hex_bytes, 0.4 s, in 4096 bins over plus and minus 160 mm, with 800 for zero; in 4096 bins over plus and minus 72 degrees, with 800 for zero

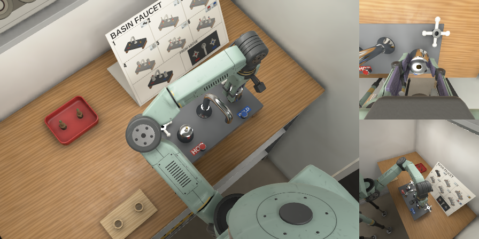R 235 1185 595, 0 100 0, 77 0 64, 45. Base. Camera 1328, 4 92 38, 100 -5 0

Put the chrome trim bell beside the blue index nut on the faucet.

8037FF949800800800B54800800800
